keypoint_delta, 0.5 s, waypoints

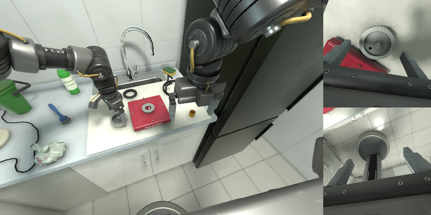R 91 291 250, 0 100 0, 98 0 19, 110. L -222 480 411, -1 100 0, -72 0 69, 110. Base. Head -11 47. Camera 563, 0 73 69, 100 0 0

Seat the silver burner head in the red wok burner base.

R500500500 L499542500502500502502500502
